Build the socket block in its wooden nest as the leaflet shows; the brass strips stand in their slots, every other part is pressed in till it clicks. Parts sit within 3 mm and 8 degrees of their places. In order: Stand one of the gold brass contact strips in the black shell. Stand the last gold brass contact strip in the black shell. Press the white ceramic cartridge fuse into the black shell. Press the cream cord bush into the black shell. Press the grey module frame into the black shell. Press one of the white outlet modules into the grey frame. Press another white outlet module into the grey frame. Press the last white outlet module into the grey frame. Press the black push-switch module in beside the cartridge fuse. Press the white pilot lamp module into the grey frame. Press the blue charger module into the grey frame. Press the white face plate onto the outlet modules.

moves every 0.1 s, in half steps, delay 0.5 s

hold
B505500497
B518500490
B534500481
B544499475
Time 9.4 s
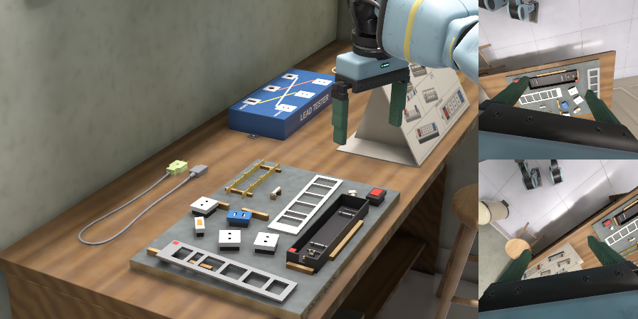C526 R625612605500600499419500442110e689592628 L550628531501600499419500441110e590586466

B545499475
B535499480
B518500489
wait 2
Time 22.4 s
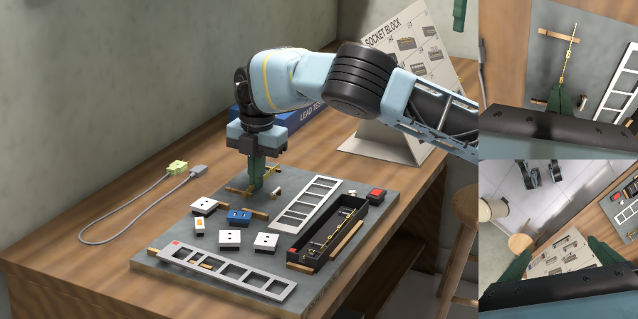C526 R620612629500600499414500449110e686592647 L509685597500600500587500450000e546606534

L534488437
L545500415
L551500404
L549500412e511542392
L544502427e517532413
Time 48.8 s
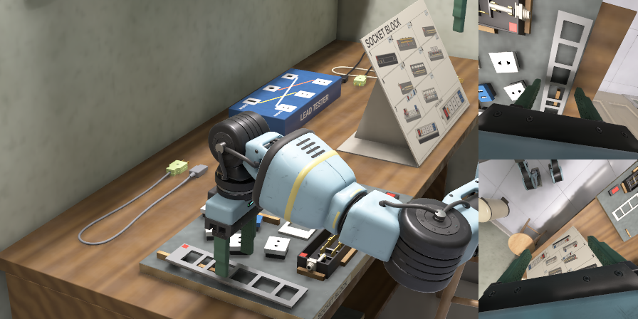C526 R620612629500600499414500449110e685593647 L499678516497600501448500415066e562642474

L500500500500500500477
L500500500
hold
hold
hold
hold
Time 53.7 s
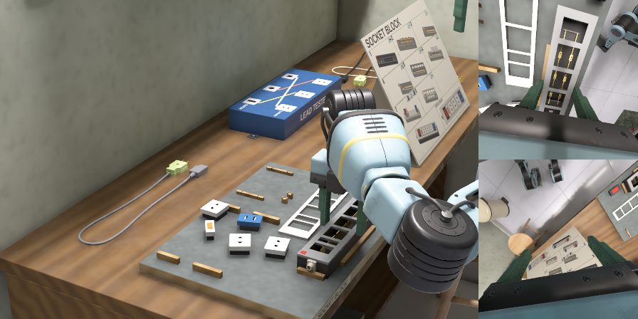C526 R620612629500600499414500449110e686593647 L545679545501600500585499448063e563642473

L450486495500534500488
L422496492500554500500
L400500489500568502500
L390502489500574502500
L388504487500576502500
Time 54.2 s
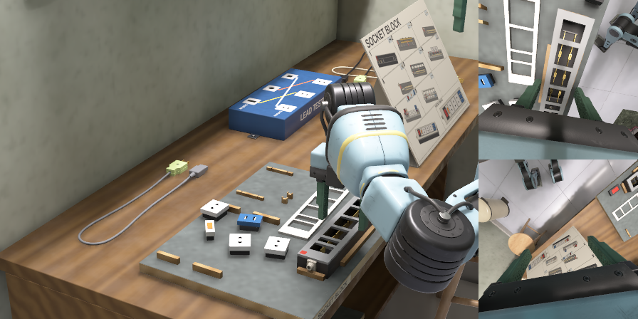C526 R620612629500600499414500449110e685593647 L544674545501600500584499447064e562642474

L392504489500574504500
L400504489500570504500
L426504492500552504500
L460506497500528502500
L484504498500512502500
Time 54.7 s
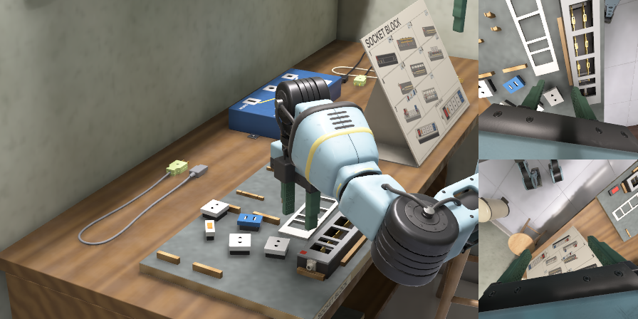C526 R620612629500600499414500449110e686593647 L523673542501600500549499413052e558642478

hold
hold
hold
L498508500
L498518500
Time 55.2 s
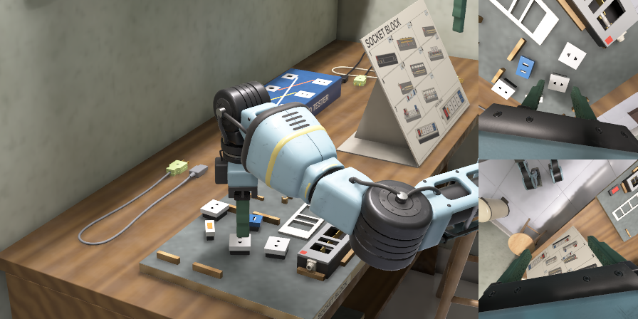C526 R620612629500600499414500449110e686593647 L501674539501600500498500400052e552642487

L500526498
L500530498
L500526500
L500520500
hold
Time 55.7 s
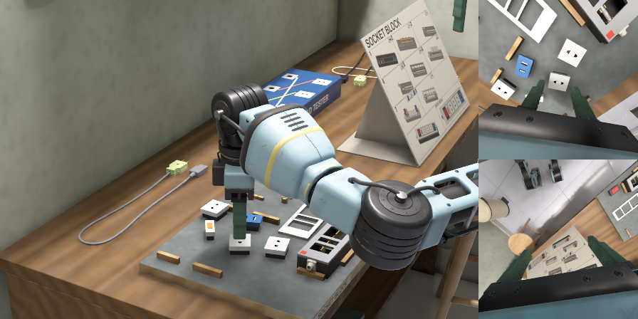C526 R620612629500600499414500449110e686593647 L501675539500600500497500400052e552642486

L500502500
L500500500500498500477
hold
hold
hold
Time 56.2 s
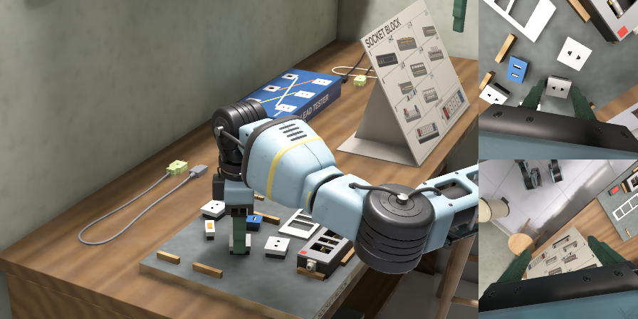C526 R620612629500600499414500449110e685593647 L501682539500600500497500400052e553642485

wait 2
L500488500
L500472500
L500450500
L504438500500498500500
L522454501498484500500
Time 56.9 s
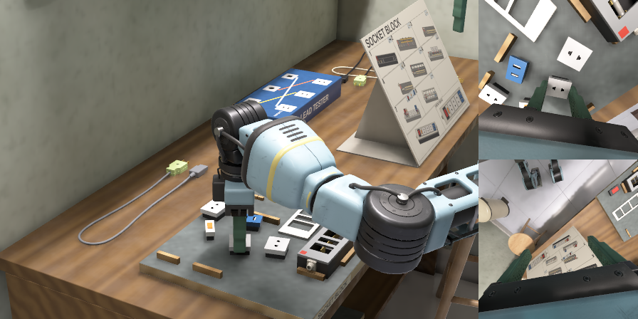C526 R620612629500600499414500449110e686593647 L501682539500600500498500400041e553642485

L544478501498468500500
L570492498500450500500
L590498497502434498500e533506457
L600500499502428498500e533504457
L602500499500426496500e529506465
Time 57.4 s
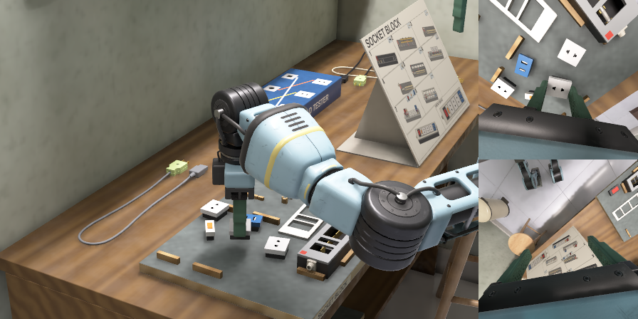C526 R620612629500600499414500449110e685593647 L501672539500600501499501400041e552642487

L600500499500428496500e527508469
L594502499502432498500e525508473
L570502500502448498500e519506479
L546504501500466498500e512500488
L522508501500484498500
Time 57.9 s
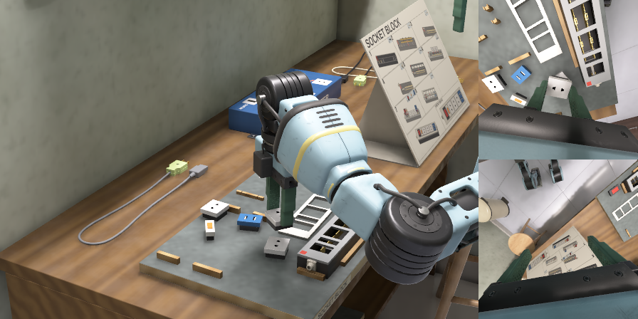C526 R620612629500600499414500449110e686592647 L520669539499600500546500411041e558643478

L506508500
L500504500
L500502500
hold
hold
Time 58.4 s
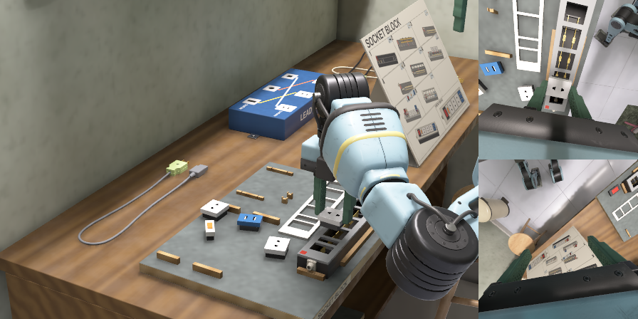C526 R620612629500600499414500449110e686592647 L541670539499600500584500446041e564645472

L500506500
L500514500500500498500
L500516502
L498514502
L500514500
L500516500
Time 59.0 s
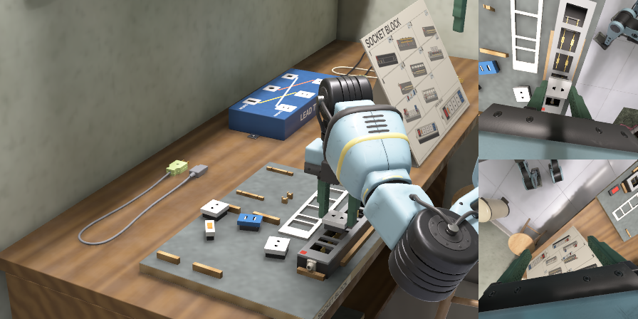C526 R620612629500600499414500449110e686592647 L542671539500600500586500448041e564645472

L500516500
L500516500
L500514500
L500518500
L500518500
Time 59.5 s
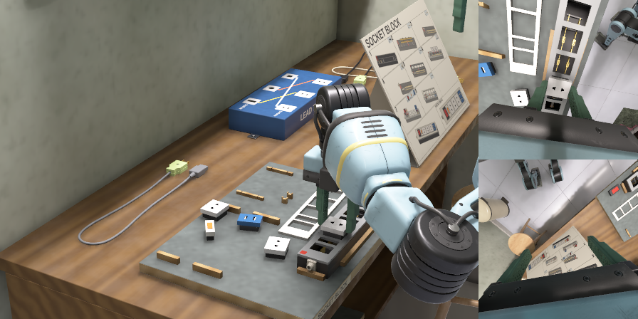C526 R620612629500600499414500449110e686592647 L542674539501600500586499448041e565645471

hold
hold
L500508500500500498510
L500502500500500498509
L500496500
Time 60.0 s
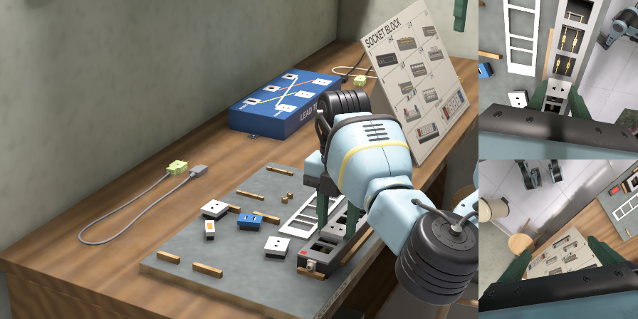C526 R620612629500600499414500449110e686592647 L542676539500600500586500448041e566645470

L502492500
L500478500
L498466500500502500500
L492470500500512500500
L482482499500526500500
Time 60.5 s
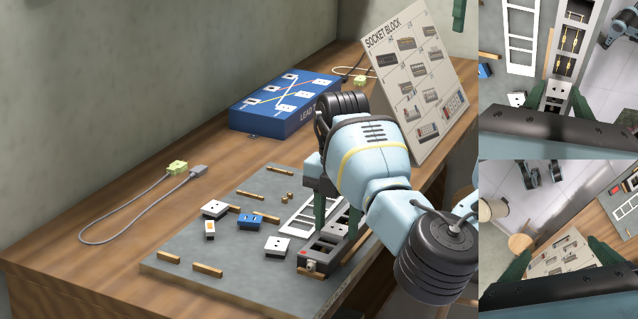C526 R620612629500600499414500449110e686593647 L542677539501600500586499448050e566645470

L468492495500548500500
L456500495500566502500
L448502496500574502500e492494508
L446502494500578502500
L448502494500578502500
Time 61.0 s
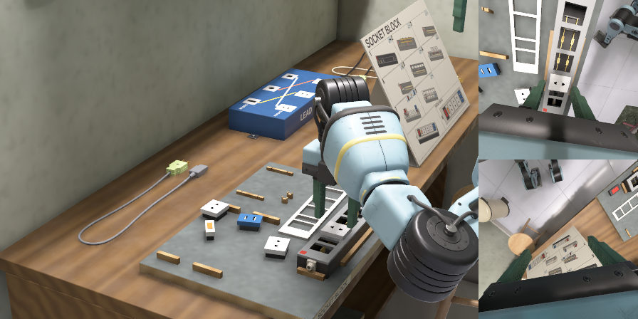C526 R620612629500600499414500449110e686592647 L541671539501600500582499443050e564645472

L448504494500578502500
L450508495498574502500
L456512495498568502500
L468514495500548502500
L482512497500528500500
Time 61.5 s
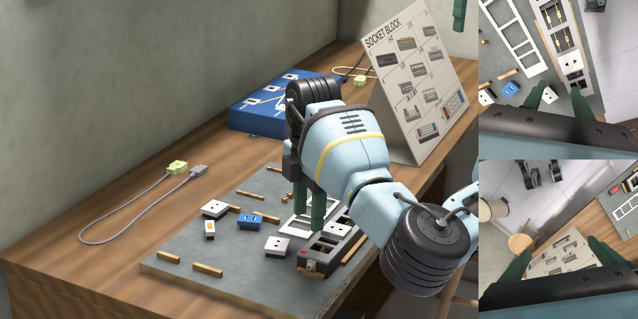C526 R620612629500600499414500449110e686592647 L528671538500600500532500405050e562644474

L492508500
hold
L500500500500500502500
hold
L500502500
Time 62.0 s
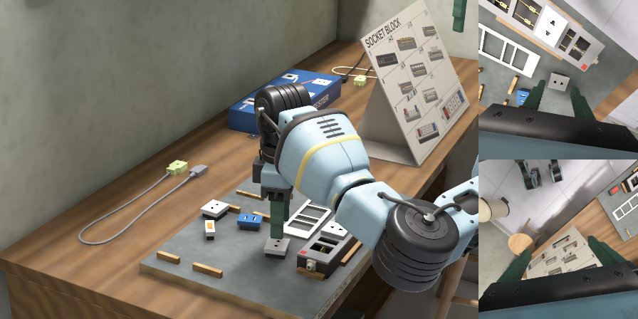C526 R620612629500600499414500449110e686592647 L517674536500600500474500403050e559645477

L500510500
L500518500
L500526500e508498492
L500530500e508496492
L500526500500498500500
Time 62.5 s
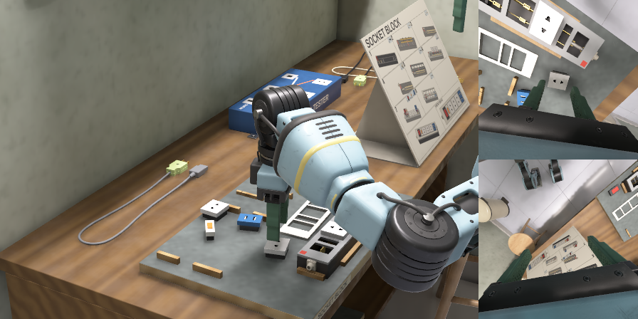C526 R620612629500600499414500449110e686592647 L516674536500600500473500404050e559645477

L500518500
L500510500
hold
hold
L500498500500500500479
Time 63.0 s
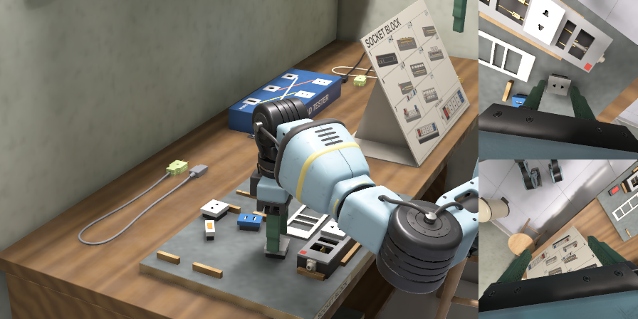C526 R620612629500600499414500449110e686593647 L516681536500600500473499404050e560644476

hold
hold
hold
hold
hold
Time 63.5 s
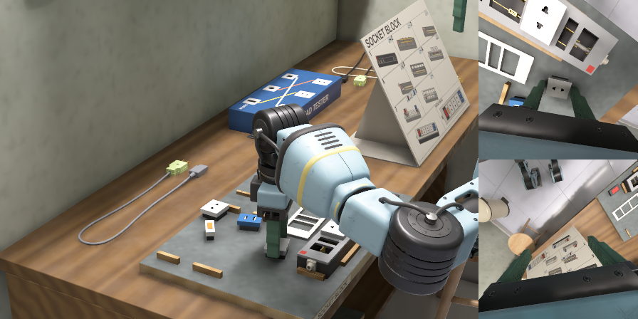C526 R620612629500600499414500449110e686593647 L516682536500600500474500404049e560644475

L500488500
L500472500
L500448500
L502430500
L510444504500490498500
L520468507500478498500
L536488513500458500500
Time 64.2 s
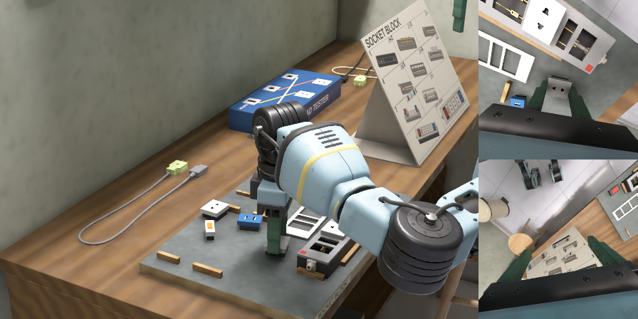C526 R620612629500600499414500449110e686593647 L516679536500600500474500404041e560644476

L551496519500440500500
L559500522500430498500e508498492
L561500522500426498500e506496492
L561500522500426498500e502496498
L561500524502426498500e500498500
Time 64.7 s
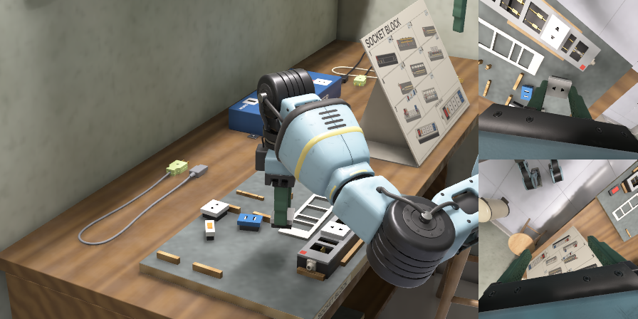C526 R620612629500600499414500449110e686593647 L519667537500600500485500401041e558644479

L561502524502426498500
L559502522500430498500
L547502517500446498500
L530506511500462500500
L514512506500480500500
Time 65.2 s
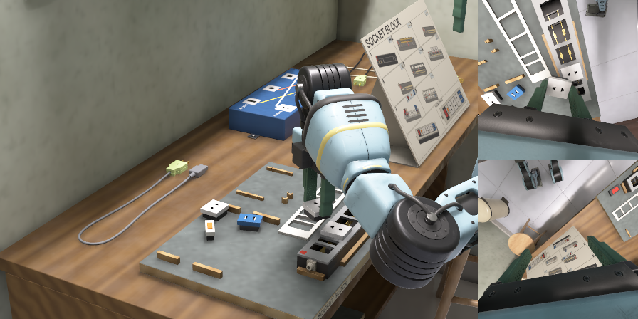C526 R620612629500600499414500449110e685593647 L535667543500600499549500413041e559644478

L504516502
L500512500
L500504500502500500500
hold
L500500500
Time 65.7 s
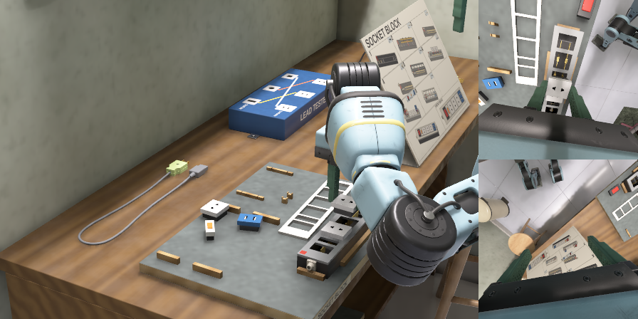C526 R620612629500600499414500449110e686592647 L547669548500600499585500447041e558643478

L500502500
L500510500498500500500
L498516500498498500500
L498518500
L500514500
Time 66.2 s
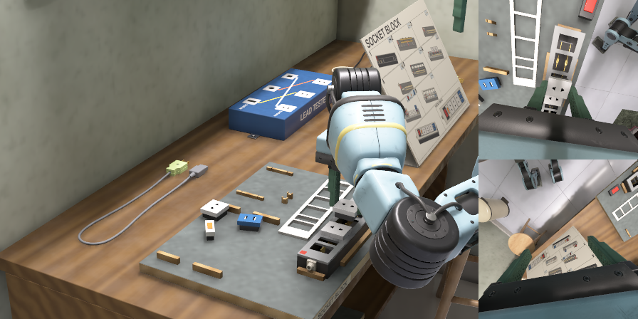C526 R620612629500600499414500449110e686592647 L547670548500600500585500448041e559644478

L500514500
L500516500
L500518500
L500516500
L500514500
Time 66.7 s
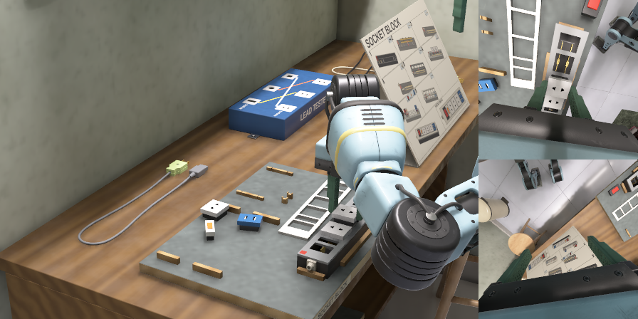C526 R620612629500600499414500449110e686592647 L547673548500600499586500449041e559644477

L500518500
L500518500
hold
hold
L500508500500500500510
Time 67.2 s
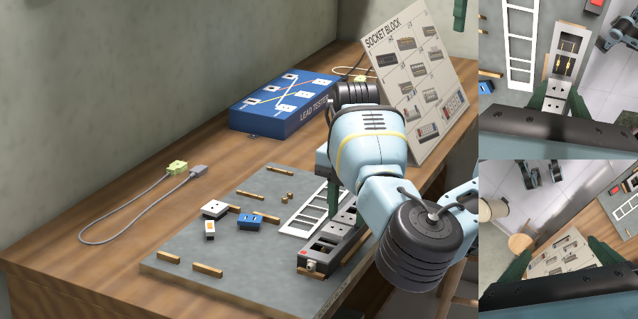C526 R620612629500600499414500449110e686592647 L547676548499600499586500449041e560644476

L500502500500500500509
L500498500
L500492500
L500478500
L496466502500504500500
L484470506500514500500
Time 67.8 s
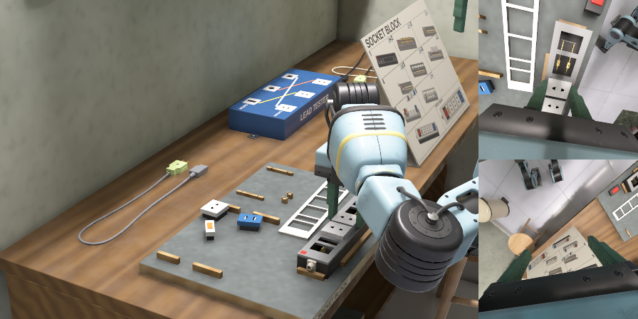C526 R620612629500600499414500449110e686593647 L547677548500600499586500449047e560644476

L464482513500528500500
L439492524500550500500
L415498533500568500500
L405502539500576500500
L403502539500578502500
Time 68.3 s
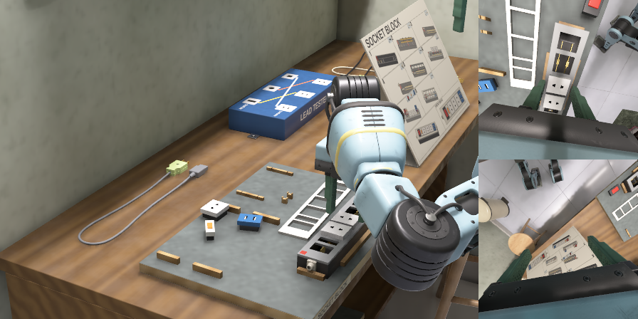C526 R620612629500600499414500449110e686592647 L546672548499600499584500447050e558644479

L401502539500580502500
L401502537500580502500
L401502537500578502500
Re500500500 L403502539500578502500e472492571
L407504537500576502500
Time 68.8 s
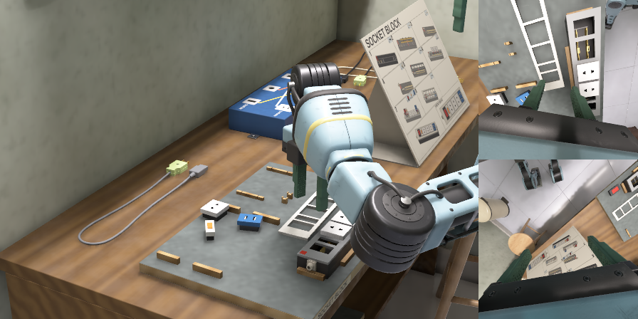C526 R620612629500600499414500449110e686592647 L529670555500600499550499414050e552642487

L417510532500568502500
L441514522502546504500
L470518511500524504500
L488514504500510502500
hold
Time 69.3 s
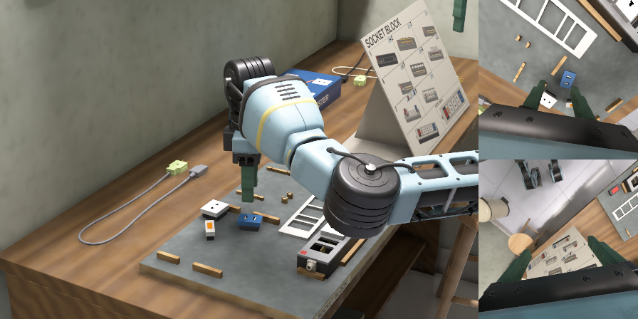C526 R620612629500600500414500449110e686592647 L503671565500600500479500402050e543638504

hold
hold
L498508500
L498516500
L498526500500498500500
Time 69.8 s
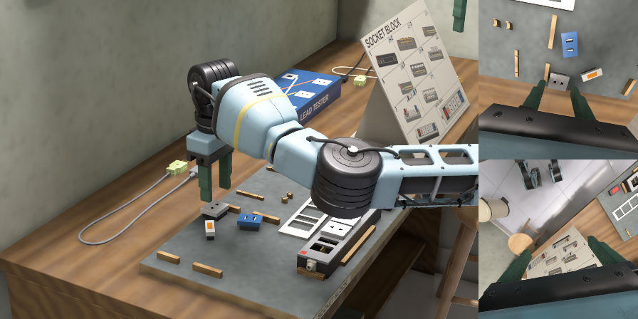C526 R620612629500600499414500449110e686592647 L490674569500600500445500416050e540638515

L498532500
L500528500
L500518500
L500508500
hold
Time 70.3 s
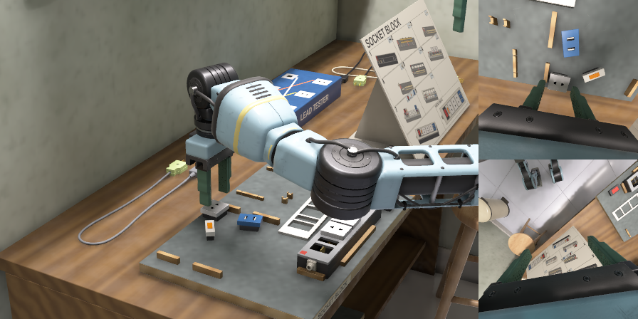C526 R620612629500600499414500449110e686592647 L489677569500600500446500416050e540638514

hold
L500500500500500500479
hold
hold
hold
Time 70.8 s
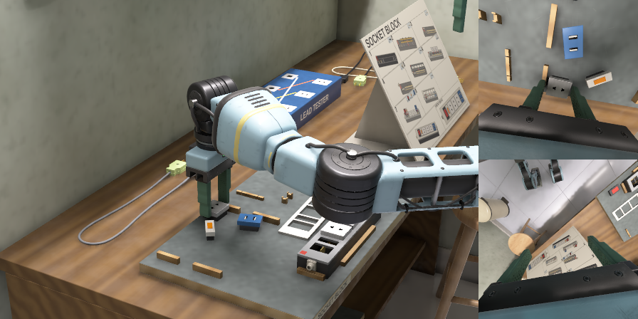C526 R620612629500600499414500449110e686592647 L489682569500600500446500416050e541639514

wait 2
L500488500
L500470500
L500446500
L504430500500502500500
L516442496500512500500
L534468491498524500500
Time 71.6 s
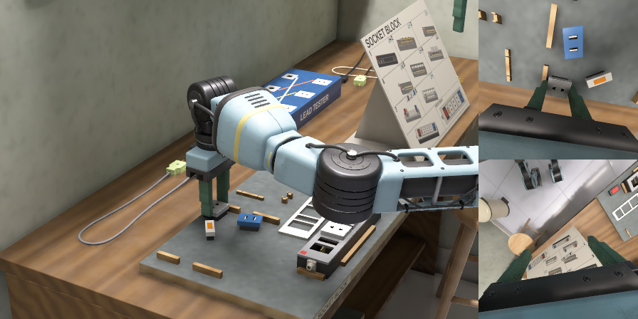C526 R620612629500600499414500449110e686592647 L489682569500600500446500416041e541639513

L562488486498542500500
L585496481500560500500
L599500479500570500500
L605502477500574500500
L607502477500574498500
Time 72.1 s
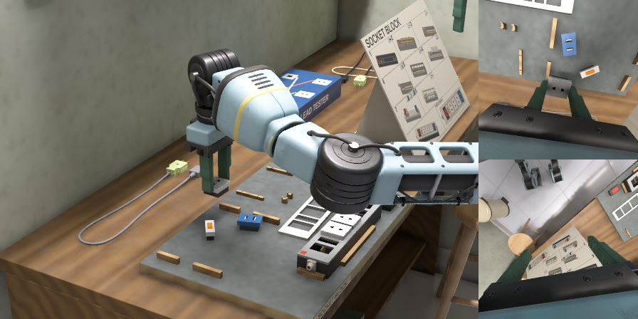C526 R620612629500600499414500449110e686592647 L491668569500600500441500419041e541636513

L607502477498574498500
L605500479498574498500
L605500479500574498500
L603502479500572498500
L597502479498568498500
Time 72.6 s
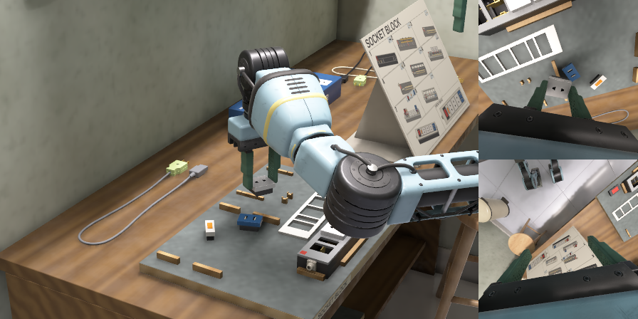C526 R620612629500600499414500449110e686592647 L513667565498600500409499459041e545638500

L574504484498552498500
L546508491500532498500
L524512495500516498500
L508516500
Re500500500 L500512500e504494494
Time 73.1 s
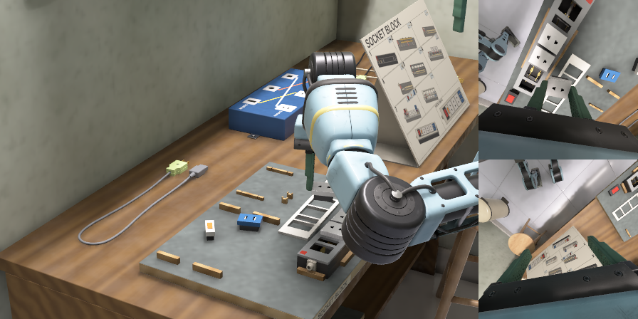C526 R620612629500600499414500449110e686592647 L541667559499600501403499526041e551642489

L500504500
hold
hold
L498508502
L498516502500500502500
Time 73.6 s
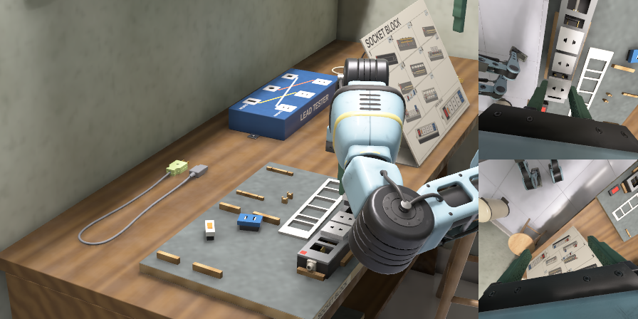C526 R620612629500600499414500449110e686592647 L553670557500600500414500552041e552643486

L500518500
L500516500
L500516500
L500516500
L500516500
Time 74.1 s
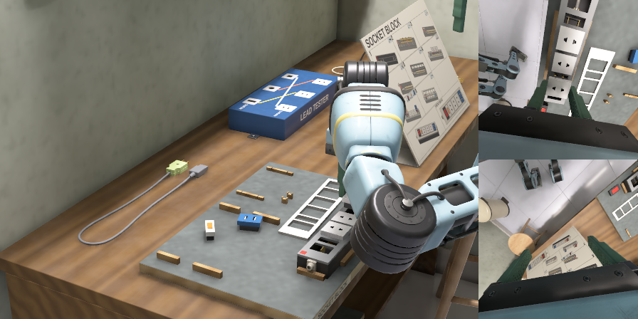C526 R620612629500600499414500449110e686592647 L552671557500600500414500551041e553643485

L500516500
L500514500
L500518500
hold
hold
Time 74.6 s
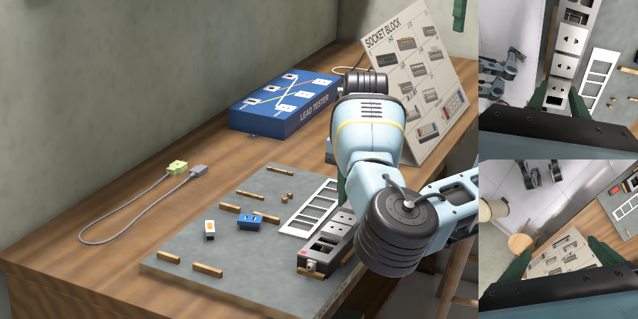C526 R620612629500600499414500449110e686592647 L552676557499600500414499551041e554643484

hold
L500508500498500500510
L500500500498500500509
hold
L500492500
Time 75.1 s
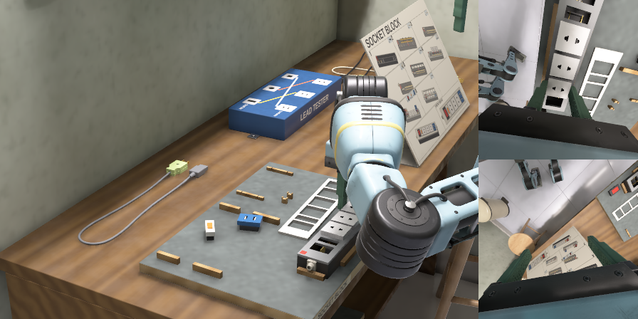C526 R620612629500600499414500449110e686592647 L552677557500600500414499551041e554643483

L500480500
L500466502
L504468506500490500500
L510480510500476500500
L521492519500454500500
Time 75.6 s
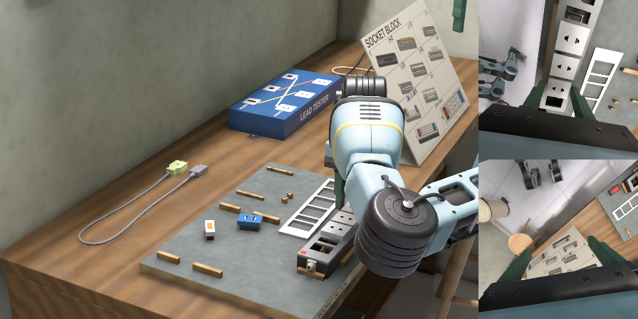C526 R620612629500600499414500449110e686592647 L552676557500600499414500551050e554643484

L527498527500436500500
L531502531500428498500
L533502533502426498500
L533502533502424500500
L531502533500422500500
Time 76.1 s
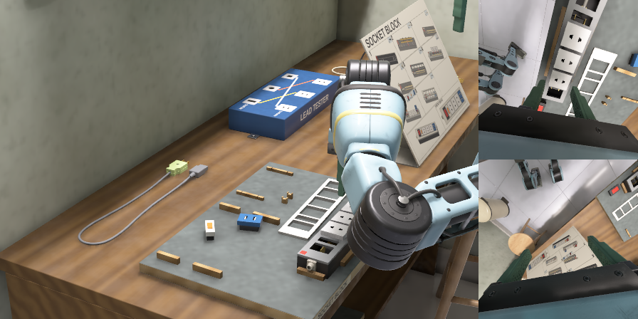C526 R620612629500600499414500449110e686592647 L555670560499600499406500534050e551642488

L531502533500424498500
L531502533502424498500
L531508531502426498500e485494538
L529514529502434498500e487498536
L521516519500454500500
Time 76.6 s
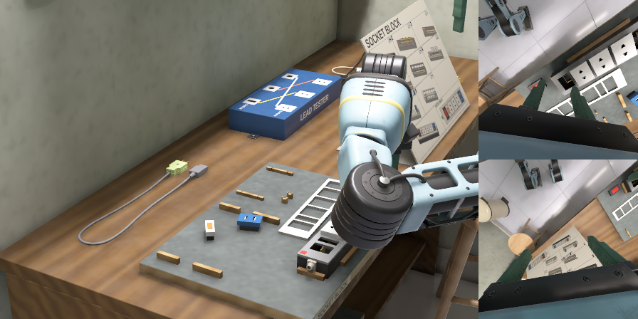C526 R620612629500600499414500449110e686592647 L563670569499600499406499466050e546638498

L510512510500474500500
L504506504
hold
L500500500500500500500
hold
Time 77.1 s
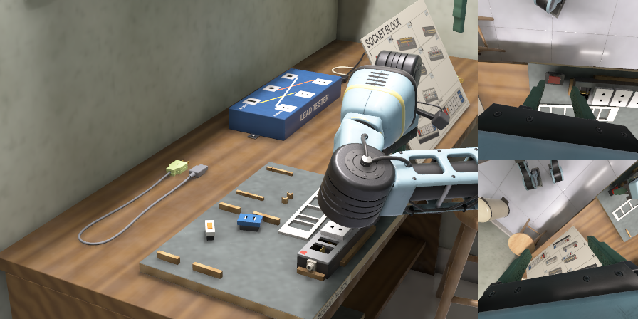C526 R620612629500600499414500449110e685593647 L570673576500600500440500420050e543636506

L500502500
L500508500
L500518502
L500526502500502500500
L500532502
L500528500
L500518500
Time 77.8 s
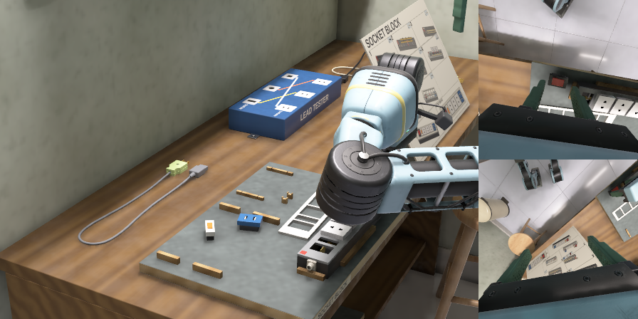C526 R620612629500600499414500449110e685593647 L571674577500600500446500416050e542636508

L500508500
hold
hold
L500500500500500500479
hold
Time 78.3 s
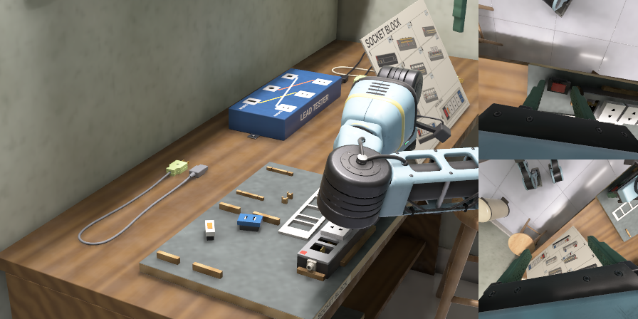C526 R620612629500600499414500449110e685593647 L571681577500600500445500416050e542638507

hold
hold
hold
hold
L500488500
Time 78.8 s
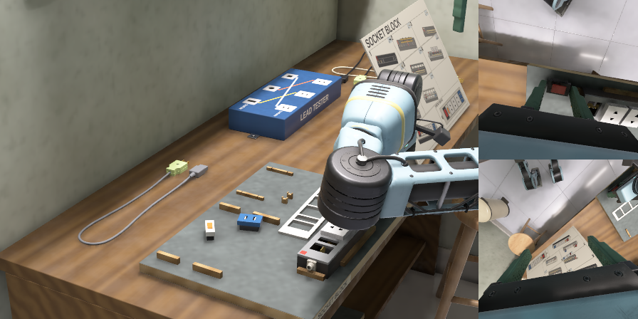C526 R620612629500600499414500449110e685593647 L571681577500600500445500416041e542638507

L500472500
L500446500
L498430498500502500500
L492442488500510500500
L481468475500522500500
L463488451500542500500
L448498432500560500500
